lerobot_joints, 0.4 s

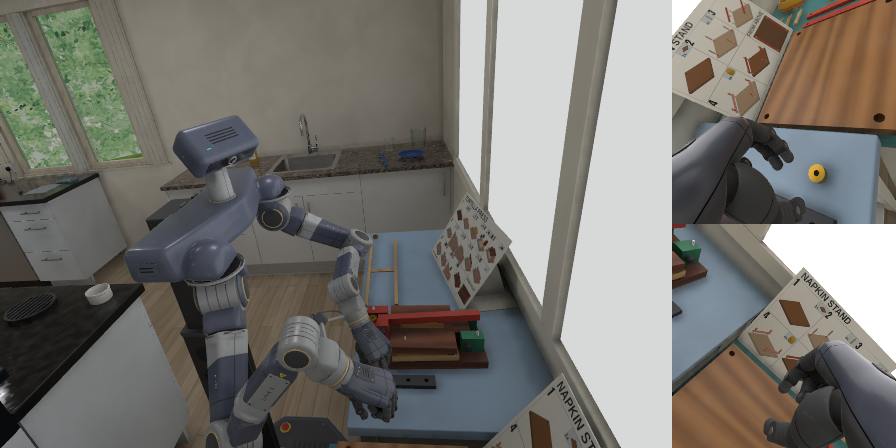R joints 73 45 -41 115 55 -105 -6, 414 -359 242, 0 0 -100, 99 17 0, 18, tips 15 24 125, 16 69 125, 7 44 74, -10 40 66, -22 39 59. L joints 9 55 -89 98 31 -67 44, 382 -128 87, -1 0 -100, -67 74 0, 38, tips 15 -21 124, 24 -73 125, 6 -73 125, -10 -40 66, -21 -39 59. Torso joints 658. Base. Camera 487 -846 887, -18 88 -43, 98 13 -13
{"right_j1.pos": 73.0, "right_j2.pos": 45.4, "right_j3.pos": -41.0, "right_j4.pos": 115.2, "right_j5.pos": 54.6, "right_j6.pos": -105.0, "right_j7.pos": -6.2, "right_grip.pos": 19, "right_thumb_x.pos": 15.0, "right_thumb_y.pos": 23.6, "right_thumb_z.pos": 124.8, "right_index_x.pos": 15.6, "right_index_y.pos": 69.1, "right_index_z.pos": 125.4, "right_middle_x.pos": 6.6, "right_middle_y.pos": 43.7, "right_middle_z.pos": 73.8, "right_ring_x.pos": -9.9, "right_ring_y.pos": 40.0, "right_ring_z.pos": 65.7, "right_little_x.pos": -21.6, "right_little_y.pos": 39.1, "right_little_z.pos": 59.0, "left_j1.pos": 8.6, "left_j2.pos": 55.0, "left_j3.pos": -89.3, "left_j4.pos": 98.1, "left_j5.pos": 30.8, "left_j6.pos": -67.1, "left_j7.pos": 44.2, "left_grip.pos": 39, "left_thumb_x.pos": 15.1, "left_thumb_y.pos": -20.6, "left_thumb_z.pos": 124.3, "left_index_x.pos": 23.8, "left_index_y.pos": -73.3, "left_index_z.pos": 125.3, "left_middle_x.pos": 6.3, "left_middle_y.pos": -73.2, "left_middle_z.pos": 125.4, "left_ring_x.pos": -9.8, "left_ring_y.pos": -40.4, "left_ring_z.pos": 65.7, "left_little_x.pos": -21.0, "left_little_y.pos": -38.7, "left_little_z.pos": 59.4, "t1.pos": 657.6, "forward.pos": 0.0, "left.pos": 0.0, "turn_left.pos": 0.0}

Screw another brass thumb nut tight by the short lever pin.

{"right_j1.pos": 72.9, "right_j2.pos": 45.4, "right_j3.pos": -41.0, "right_j4.pos": 115.3, "right_j5.pos": 54.6, "right_j6.pos": -105.0, "right_j7.pos": -6.1, "right_grip.pos": 18, "right_thumb_x.pos": 15.2, "right_thumb_y.pos": 22.8, "right_thumb_z.pos": 124.8, "right_index_x.pos": 15.5, "right_index_y.pos": 69.0, "right_index_z.pos": 125.4, "right_middle_x.pos": 6.5, "right_middle_y.pos": 43.9, "right_middle_z.pos": 73.9, "right_ring_x.pos": -9.9, "right_ring_y.pos": 39.9, "right_ring_z.pos": 65.7, "right_little_x.pos": -21.4, "right_little_y.pos": 39.1, "right_little_z.pos": 59.0, "left_j1.pos": 1.5, "left_j2.pos": 49.7, "left_j3.pos": -88.7, "left_j4.pos": 90.8, "left_j5.pos": 20.2, "left_j6.pos": -68.1, "left_j7.pos": 55.1, "left_grip.pos": 40, "left_thumb_x.pos": 15.0, "left_thumb_y.pos": -20.7, "left_thumb_z.pos": 124.4, "left_index_x.pos": 23.3, "left_index_y.pos": -73.2, "left_index_z.pos": 125.3, "left_middle_x.pos": 6.1, "left_middle_y.pos": -72.9, "left_middle_z.pos": 125.3, "left_ring_x.pos": -9.9, "left_ring_y.pos": -40.0, "left_ring_z.pos": 65.3, "left_little_x.pos": -20.7, "left_little_y.pos": -38.8, "left_little_z.pos": 59.4, "t1.pos": 657.7, "forward.pos": 0.0, "left.pos": 0.0, "turn_left.pos": 0.0}
